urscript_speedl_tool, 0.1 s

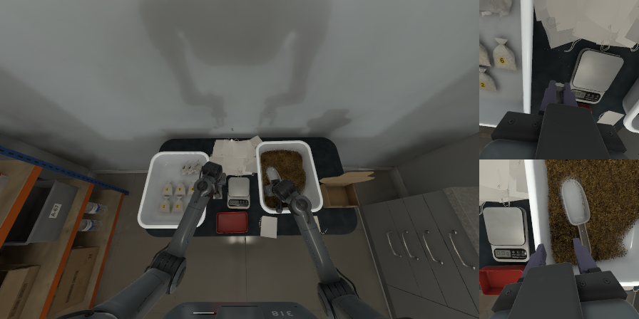R 170 832 202, -4 97 26, 99 0 16, 56. L -114 836 226, 0 100 0, 100 0 1, 16. Base. Head 0 66. Camera 962, 0 91 41, 100 0 0

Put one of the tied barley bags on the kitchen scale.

speedl(in_tool([-0.003, 0.101, -0.004, 0.06, 0.19, -0.08]), a=5) # right
rq_move(103) # right
speedl(in_tool([0.071, 0.218, 0.016, -0.04, -0.02, 0.06]), a=5) # left
rq_move(230) # left
set_base([0.000, 0.000, 0.00])
set_head([0.00, 0.00])
